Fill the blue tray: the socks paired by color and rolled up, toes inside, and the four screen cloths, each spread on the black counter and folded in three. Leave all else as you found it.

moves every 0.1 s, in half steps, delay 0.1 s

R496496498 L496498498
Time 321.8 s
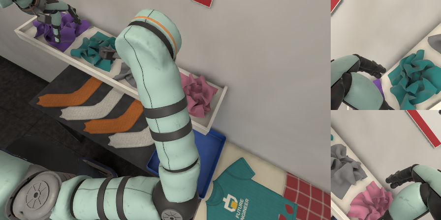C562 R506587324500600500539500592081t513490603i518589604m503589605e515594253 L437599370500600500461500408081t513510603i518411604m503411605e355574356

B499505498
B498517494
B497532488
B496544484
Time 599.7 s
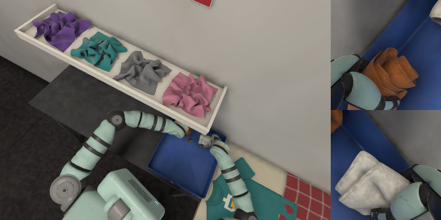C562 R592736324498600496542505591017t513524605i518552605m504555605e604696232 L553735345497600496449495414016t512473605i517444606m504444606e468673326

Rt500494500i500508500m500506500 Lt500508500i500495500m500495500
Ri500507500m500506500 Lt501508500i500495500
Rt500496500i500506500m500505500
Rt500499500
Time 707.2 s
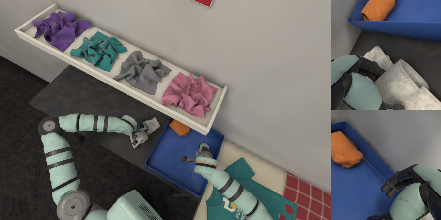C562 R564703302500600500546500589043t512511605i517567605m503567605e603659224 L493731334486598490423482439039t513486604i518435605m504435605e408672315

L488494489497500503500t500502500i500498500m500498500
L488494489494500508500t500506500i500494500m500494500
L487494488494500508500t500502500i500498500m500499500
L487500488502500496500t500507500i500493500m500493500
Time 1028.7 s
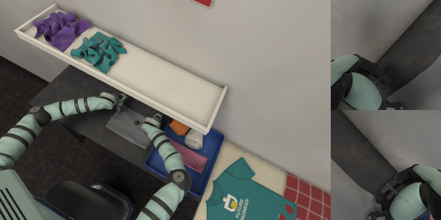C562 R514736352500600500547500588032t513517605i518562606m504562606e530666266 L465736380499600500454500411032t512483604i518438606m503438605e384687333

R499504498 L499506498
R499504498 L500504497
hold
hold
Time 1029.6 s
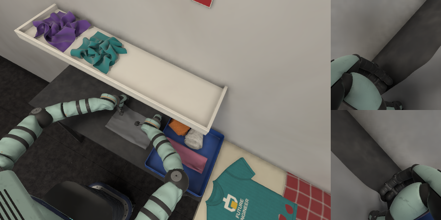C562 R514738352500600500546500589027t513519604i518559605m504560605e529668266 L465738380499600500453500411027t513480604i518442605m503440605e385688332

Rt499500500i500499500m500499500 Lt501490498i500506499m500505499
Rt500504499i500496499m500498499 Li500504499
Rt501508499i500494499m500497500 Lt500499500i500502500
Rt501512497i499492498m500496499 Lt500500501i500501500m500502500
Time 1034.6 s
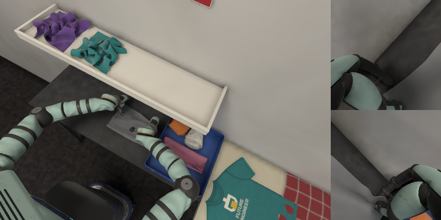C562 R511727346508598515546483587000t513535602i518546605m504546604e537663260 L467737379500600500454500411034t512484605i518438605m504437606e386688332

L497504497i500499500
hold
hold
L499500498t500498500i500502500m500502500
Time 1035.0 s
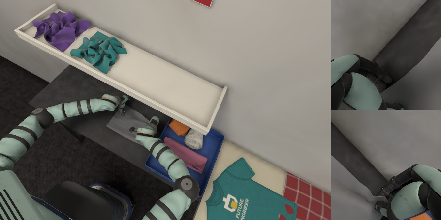C562 R511726346508598516546483587000t513535602i518546605m504546604e537663260 L467738379500600500454500411036t512485605i518437605m504436606e386688332

Lt501495500
Lt501497500m500503500
Li500501500m500501500
Lt501490498i500506499m500504499
L499500498t502482496i500511498m500506498
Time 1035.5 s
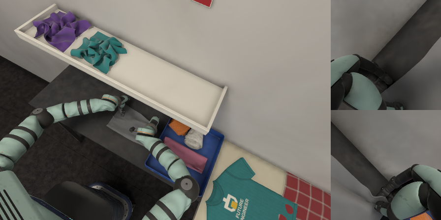C562 R511726346508598515546483587000t513535602i518546605m504546604e537663260 L467738379500600500454500411032t512483605i518439605m504439606e386688332

Lt502479494i500513497m500507498
Lt501483495i500510497m500507498
Li500507498m500506499
Lt500497500i500503500
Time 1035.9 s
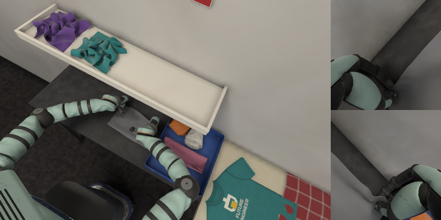C562 R511727346508598515546483587000t513535602i518546605m504546604e537663260 L467739379500600500454500411002t514463600i518451602m504447603e386688332

L499496496t500501501i500502500m500502500
Lt500497499i499505499m500503500
Lt500498500i499504499
Lt500496499i500505499
Lt501492498i500507498m500503500
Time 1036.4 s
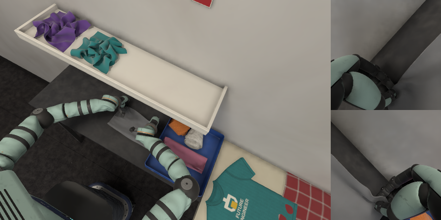C562 R511726346508598515546483587000t513535602i518546605m504546604e537663260 L467739379500600500454500411000t514464601i517452603m504451603e386688332

L497496497t501491497i500508497m500504499
Li499509497
L497498497t501490496i499510497m500504499
hold
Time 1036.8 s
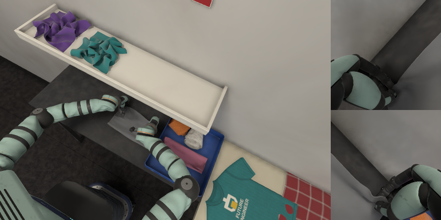C562 R511726346508598515546483587000t513535602i518546605m504546604e537663260 L467738379500600500454500411000t514463601i518451604m504453603e386688332

Lt501489495i500511496
Lm500503499
Lt501488495
hold
Li499511496
hold
Lm500503499
hold
L497496497i499512495
L496488493502500499500
L495480491505500496500
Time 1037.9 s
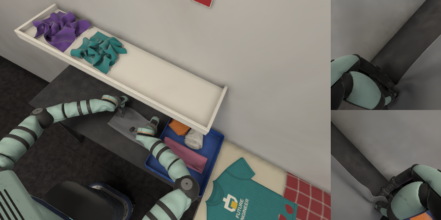C562 R511727346508598515546483587000t513535602i518546605m504546604e537663260 L467738379500600500454500411000t514463602i517452605m503456603e385688332

L494474490507500496500t501487495
L491472489507500496500
L490470482509500495500m500501500
L487470475512500495500i500513495
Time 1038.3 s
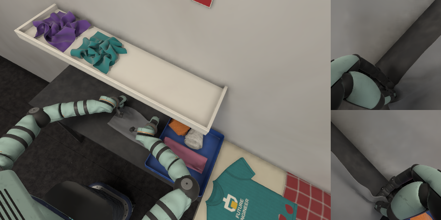C562 R511726346508598515546483587000t513535602i518546605m504546604e537663260 L466733377503600506454506412000t513462602i517451605m503457602e380688333

L484470474513500494500m500502500
L485472476512500493500t501487494
L491480484509500495500i499514495
hold
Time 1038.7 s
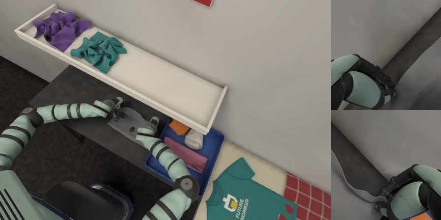C562 R511726346508598515546483587000t513535602i518546605m504546604e537663260 L463728372508599514454516412000t514462602i518451605m503458603e375689332

hold
Lt502487494m500502499
Li499514494
hold
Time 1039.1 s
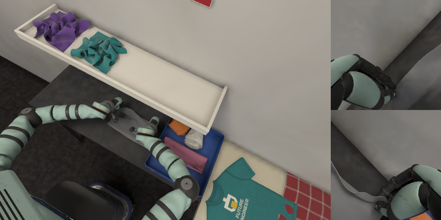C562 R511727346508598515546483587000t513535602i518546605m504546604e537663260 L463727372508598516455518413000t513462602i518452605m503458603e374689332

hold
Lt502487494
Lt502491496i498507497m501502499
hold
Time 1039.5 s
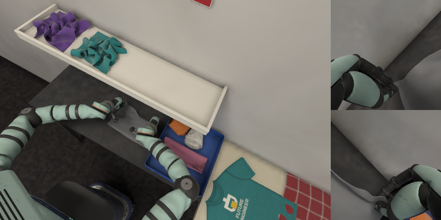C562 R511726346508598515546483587000t513535602i518546605m504546604e537663260 L463727372508598516454518413000t512457600i519459603m503458603e374689332

hold
Lt503491496m500503499
Li498508496
hold
Li498509496
Lm501504498
R495496491503500497500 L495494491502500499500
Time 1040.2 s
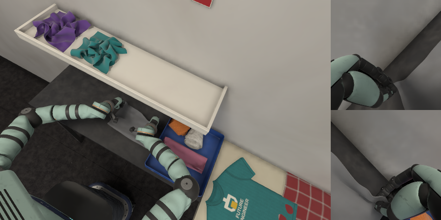C562 R511726346508598515546483587000t513535602i518546605m504546604e537663260 L463727372508598516454518413000t512457601i518458604m503457603e374689332

R490494479509500495500 L489490478507500496500
R487492469513500494500e511502488 L486486470513500494500t503490495e476506497
R484490466513500494500 L483486467515500493500
R482494466512500493500 L482492466512500493500
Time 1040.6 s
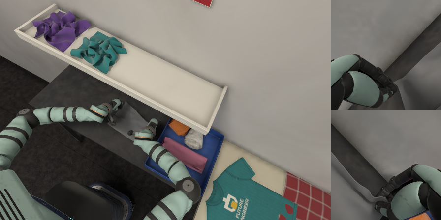C562 R510726343511597521545476586000t513535602i518546605m504546604e539663258 L461726368511597521455524414000t512457601i518458604m504457603e371690332

R483506464512500493500 L482504466510500494500
R482512463510500494500 L483510464512500495500
R482514463509500495500 L482514463512500495500
R483514464507500496500 L483516464509500495500
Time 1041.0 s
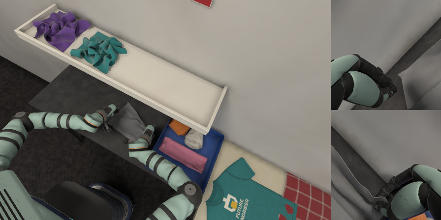C562 R506727335516594530544466583000t513535602i518546605m504546604e540667254 L457726361515594530456534417000t512457601i518458604m504457603e365695329

R484516469506500498500e500520494 L484516469
R487516472504500499500e497516497 L487516472502500499500
R487516472503500497500 L488516473502500499500
R487514472 L488516473504500499500
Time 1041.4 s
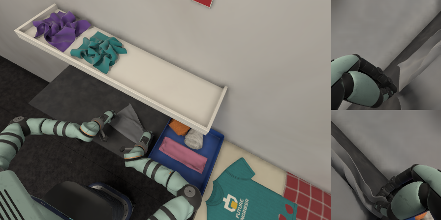C562 R503731329518592534543461582000t513535602i518546605m504546604e541672252 L454730355518592534457538418000t512457601i518458604m504457603e361700325

R487514472502500499500 L487518472e488512489
R489510478 L489512478502500499500
R493506488 L495504488
R497500497
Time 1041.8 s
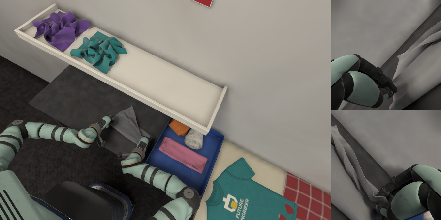C562 R500734323519592536542460581000t513535602i518546605m504546604e541676251 L452734349519591536458541419000t512457601i518458604m504457603e359703322

L499498498
hold
hold
R499496496497500503500 L499496496497500503500
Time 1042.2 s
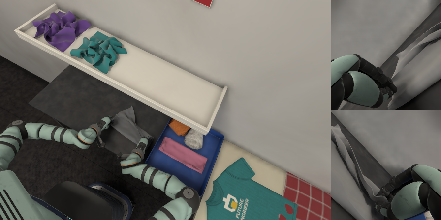C562 R500734323519592536542460581000t513535602i518546605m504546604e541676251 L452734349519591536458540419000t512457601i518458604m504457603e358703322

R498494494493500504500t501505499i499495498m500499500 L498496494491500505500t502494497i499506497m500502499
R498494494491500505500t500498501i499501500m500503501 L498494494490500506500t502506501i499498500m500496501
R498496494490500506500t500493502i499505501m500505502 L496494495490500506500t501511503i499495501m500495501
R498496494490500506500t500487502i500511501m500511501 L498494494490500506500t501518504i500489502m500489502
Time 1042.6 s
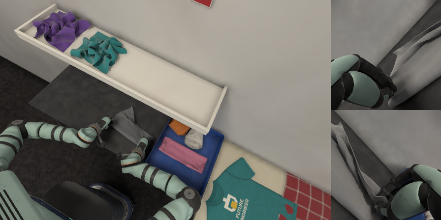C562 R500734322516594530544466583000t513534603i518547605m504547604e541675251 L451734348515594530456534417000t512459601i518456604m504456604e359702323

R496494493490500506500t500493501i500505500m500504500 L498494494490500506500t501512503i500495501m500494501
R493494488488500505500t500491501i500507500m500507500e501480507 L495494488488500505500t500512502i500492501m500492501
R491494484488500505500t500498500i500501500m500501500e500484506 L491496484488500505500t500503500i500498500m500498500
R490496482490500506500t500495500i500504500m500504500 L489496481490500506500t500507500i500493500m500494500
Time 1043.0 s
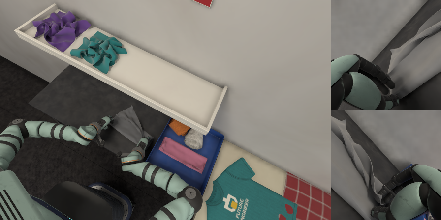C562 R499734320512597522545475586018t513524605i518555605m504555605e542672251 L450734346512597522455525414014t512474604i518448606m504447605e360701323

R490496482490500506500t500498500i500501500m500501500 L489496481490500506500t500501500i500499500m500499500
R492496481488500505500t500497500i500503500m500503500 L492496481490500506500t500505500i500495500m500495500
R492494481488500505500 L491494484490502506500t500502500i500498500m500498500e501492507
R493486485490496506500 L493486488491506505500t500503500i500497500m500497500e497482513
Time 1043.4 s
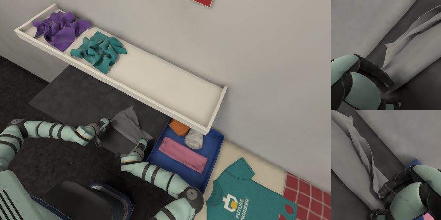C562 R497734316508599514546484588024t513521605i518558605m504558605e542670251 L448733342507599514454516413021t512478604i518444606m504443605e359701323

R497476490491490505500t500498500i500501500m500501500 L494476492491510505500
R498472491493486504500t500499500 L494472492491512505500t500502500i500498500m500498500
R499472493493484504500t500499500i500501500m500501500 L495472494493516504500t500502500
R503472500494476502500t500499500 L498470501497524503500
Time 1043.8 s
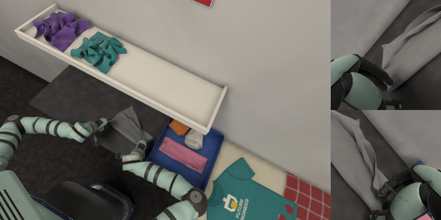C562 R496729314503600508539491592027t513520605i518559605m504559605e544666249 L446729340504600507447508416026t512480604i518441606m504441605e358697326

R506470508498468501500 L502470509498532501500
R509470511500464500500 L503472513500536500500
R509472511500464500500m500501500e513466478 L503470513500536500500i500499500m500499500
R508470509500464500500 L503470513500536500500
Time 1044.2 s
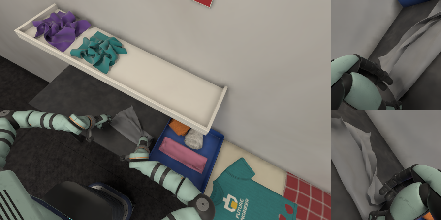C562 R497724316502600507515493599028t512519605i518560606m504560605e548659244 L447723343505600505428507431028t512481604i518440606m504440605e354690329

R509472508500466500500 L502472512499534498500
R507482505501480502500 L501482507499520498500
hold
L499496498
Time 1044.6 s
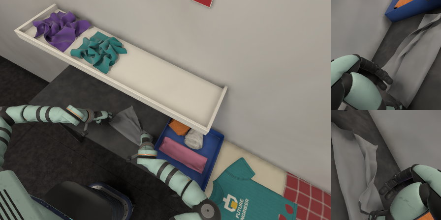C562 R499719318500600507496493600029t512519605i518560606m504561605e550653241 L448719345506600503416507447029t512481604i518440606m503439605e351684330

R499498498500500500500
hold
L504498502t501502500i500499500m500499500
L523502518500504503500
L542506535498506504500t500503500i500498500m500498500
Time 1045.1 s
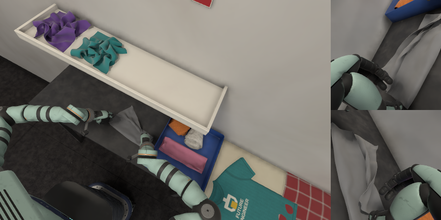C562 R499719318500600507496493600029t512519605i518560606m504561605e550654241 L450720347505600503415506448031t513482604i518439606m503439605e354684331

L552508543498506504500t500502500
L553508544500504503500t500502500i500498500m500498500
L553508544500504503500t500502500m500498500
L553506544500506503500t500502500i500498500m500498500
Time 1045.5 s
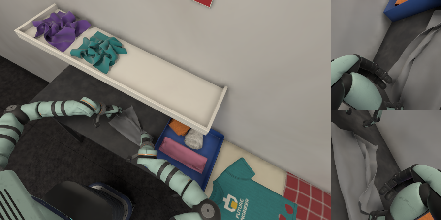C562 R499719318500600507496493600029t512519605i518560606m504561605e550654241 L460722356502600501413503450034t513484604i518437606m503437605e363685333

L553506544500506503500t500503500i500498500m500498500
L550510544500504503500t500502500
L545520535500502503500
L540530529500502503500
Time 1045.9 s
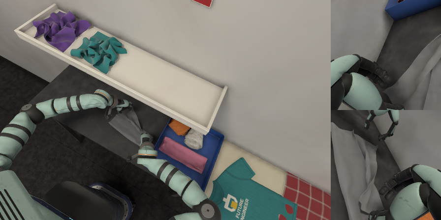C562 R499719318500600507496493600029t512519605i518560606m504561605e550653241 L471725365499600499411499454039t513486604i518435606m503435605e378684335

L537534526500500503500
L533534524500498503500
R499496498 L519526513
L505518503
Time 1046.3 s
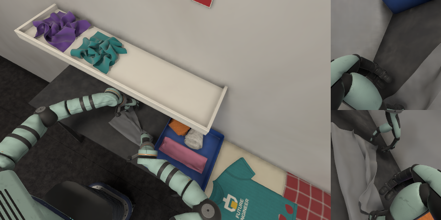C562 R499719318500600507496493600029t512519605i518560606m504561605e550653241 L479733371496600498411496454039t513487604i518435606m503435605e391685333

L499514498
L496512498
L499512498
L499512498
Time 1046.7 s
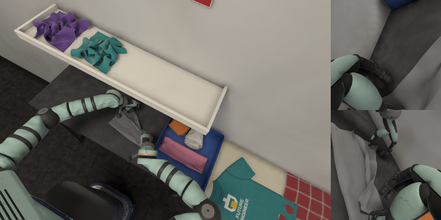C562 R499719318500600507496493600029t512519605i518560606m504561605e550653241 L479737371497600498411496454039t513487604i518435606m503435605e393687332

L497508497
hold
hold
L499500498t500498500i500502500m500502500
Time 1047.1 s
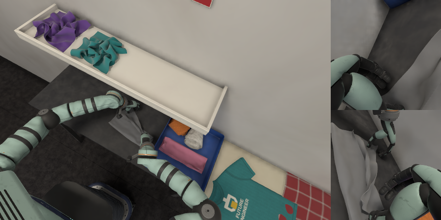C562 R499719318500600507496493600029t512519605i518560606m504561605e550653241 L479738371497600499411497454039t513486604i518435606m503435605e393688331

Lt500495500i500504500
L497500497t501489499i499507499m500504499
Lt501484497i499511498m500505499
Lt500502500i500501500m500501500
Lt499504501i500501501m500501501
